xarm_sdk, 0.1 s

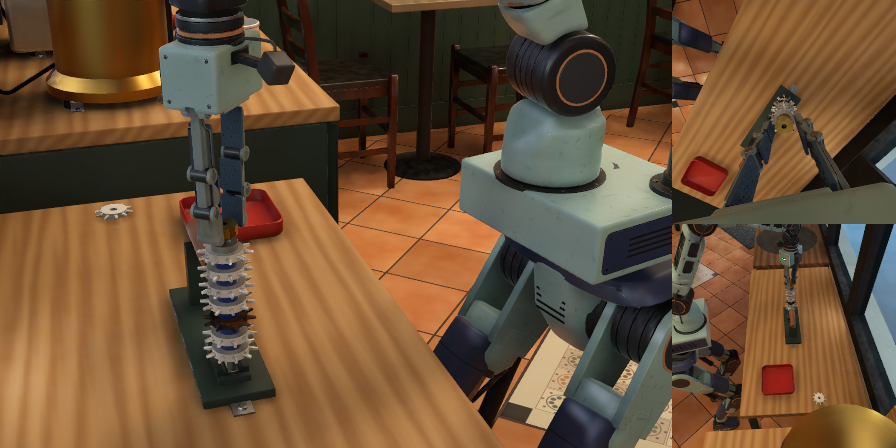R 532 55 208, 0 0 -100, 79 61 0, 38. Base. Camera 861 851 592, -46 -78 -42, -86 51 0
arm.set_servo_cartesian([531.8, 55.1, 207.6, 179.9, -0.2, 127.4])
arm.set_gripper_position(234)
base.move(0.0, 0.0, 0.0)

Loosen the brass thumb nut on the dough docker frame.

arm.set_servo_cartesian([531.9, 55.4, 207.6, 180.3, 0.1, 99.6])
base.move(-0.2, 0.1, 0.0)
